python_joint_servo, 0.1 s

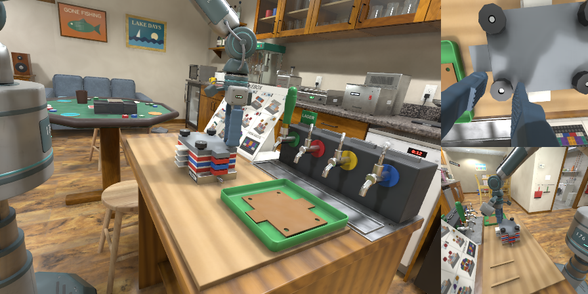R joints 28 53 80 0 46 -3, 607 -311 119, 1 -1 -100, 43 91 0, 41. Torso joints 258. Camera 228 -828 295, 53 79 -30, 84 -53 10
arm.servo_j([0.494, 0.925, 1.396, -0.003, 0.807, -0.053])
arm.gripper.move(0.041)
torso.move(0.258)

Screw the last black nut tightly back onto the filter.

arm.servo_j([0.502, 0.908, 1.435, 0.005, 0.787, -0.590])
